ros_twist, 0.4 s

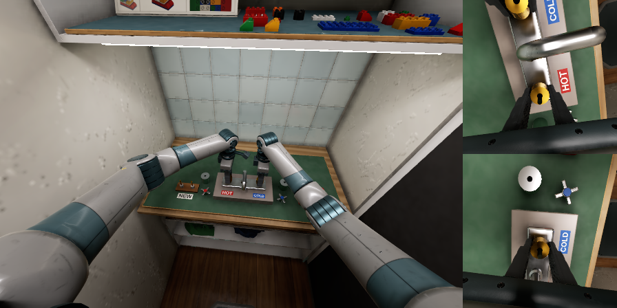R 697 -86 92, 0 0 -100, -100 9 0, 35. L 699 75 93, 0 0 -100, -100 9 0, 35. Base. Camera 139 8 821, 71 7 -70, 9 -100 0

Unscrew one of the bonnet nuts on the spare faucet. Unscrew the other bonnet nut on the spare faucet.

right_twist: {linear: {x: 0.001, y: 0.000, z: 0.001}, angular: {x: -0.01, y: 0.01, z: 2.22}}
right_gripper: {position: 0.000}
left_twist: {linear: {x: 0.000, y: 0.000, z: 0.001}, angular: {x: 0.00, y: 0.00, z: 2.20}}
left_gripper: {position: 0.000}
cmd_vel: {linear: {x: 0.000, y: 0.000}, angular: {z: 0.000}}
